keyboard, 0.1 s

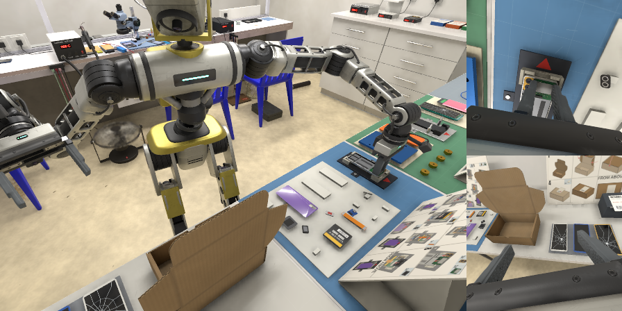R -350 358 364, 65 52 -55, -62 -5 -78, 110. L 495 573 656, 0 100 0, -80 0 -60, 26. Base. Camera 609, 0 62 79, 100 0 0

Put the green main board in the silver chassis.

L> f1 s1 x2
